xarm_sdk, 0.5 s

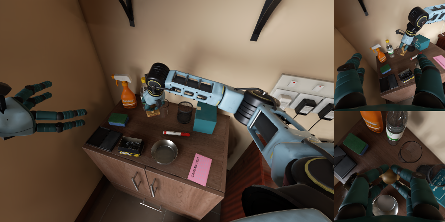R 591 -189 923, 40 0 -92, 0 -100 0, 3, tips 19 -8 130, 19 11 130, -19 10 130, -19 -9 130. L 499 87 1126, 55 -75 -37, -83 -49 -26, 112, tips 19 66 131, 19 -66 131, -19 -66 131, -19 66 131. Camera 126 -36 1393, 62 -30 -72, -44 -90 0
right.set_servo_cartesian([591.2, -189.3, 923.1, 179.8, -23.3, 0.1])
right.set_gripper_position(20)
right.move_thumb(19.0, -8.2, 130.1)
right.move_index(18.6, 10.6, 130.0)
right.move_middle(-18.6, 10.0, 130.5)
right.move_ring(-18.6, -8.8, 130.0)
left.set_servo_cartesian([499.2, 87.1, 1125.7, -144.9, -62.9, -91.8])
left.set_gripper_position(850)
left.move_thumb(18.6, 66.1, 131.0)
left.move_index(18.6, -66.2, 131.0)
left.move_middle(-18.6, -66.2, 131.0)
left.move_ring(-18.6, 66.2, 131.0)

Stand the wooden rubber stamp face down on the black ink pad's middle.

right.set_servo_cartesian([602.9, -55.1, 904.0, 180.1, -23.3, 21.7])
right.set_gripper_position(0)
right.move_thumb(18.7, -5.6, 129.1)
right.move_index(18.6, 7.5, 128.1)
right.move_middle(-18.6, 5.6, 128.3)
right.move_ring(-18.6, -4.3, 128.1)
left.set_servo_cartesian([499.1, 87.2, 1125.7, -144.7, -63.0, -91.9])
